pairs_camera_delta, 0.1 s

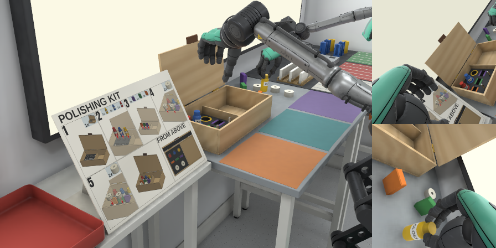R 332 -205 1733, -20 79 58, -93 3 -36, 14, tips 15 30 125, 24 59 125, 6 59 125, -10 41 57, -21 40 52. L 85 -135 1003, -11 70 71, 26 71 -66, 51, tips 15 -14 125, 21 -80 125, 4 -80 125, -12 -81 122, -28 -83 110. Base. Camera 1439, 0 -91 -42

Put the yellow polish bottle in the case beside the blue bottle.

R: position x=-4 y=-24 z=-17 rotation rx=-0.1 ry=-0.1 rz=+0.0 grip=-14 thumb thumb_x=+1 thumb_y=+15 thumb_z=-4 index index_x=-2 index_y=-8 index_z=-3 middle middle_x=+0 middle_y=-8 middle_z=-4 ring ring_x=+0 ring_y=+0 ring_z=+0 little little_x=+0 little_y=+0 little_z=+0 | L: position x=+0 y=+0 z=+0 grip=+1 thumb thumb_x=+0 thumb_y=+0 thumb_z=+0 index index_x=+0 index_y=+0 index_z=+0 middle middle_x=+0 middle_y=+0 middle_z=+0 ring ring_x=+0 ring_y=+0 ring_z=+0 little little_x=+0 little_y=+0 little_z=+0 | base forward=+0 left=+0 turn_left=+0.0
